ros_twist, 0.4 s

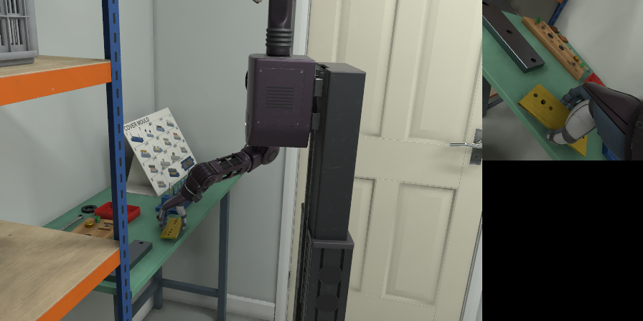R 344 -140 25, 0 0 -100, 100 -6 0, 47, tips 13 9 105, 18 68 106, 3 68 105, -11 68 102, -23 70 92. Base. Camera 122 1183 663, 1 -96 -30, -100 -2 4

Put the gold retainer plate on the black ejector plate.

twist: {linear: {x: 0.000, y: 0.000, z: 0.001}, angular: {x: 0.00, y: 0.00, z: 0.00}}
gripper: {position: 0.030}
thumb: {thumb_x: 0.003, thumb_y: 0.047, thumb_z: -0.008}
index: {index_x: -0.001, index_y: -0.024, index_z: -0.004}
middle: {middle_x: 0.000, middle_y: -0.011, middle_z: -0.003}
ring: {ring_x: 0.001, ring_y: 0.000, ring_z: -0.001}
little: {little_x: 0.000, little_y: -0.008, little_z: 0.000}
cmd_vel: {linear: {x: 0.000, y: 0.000}, angular: {z: 0.000}}
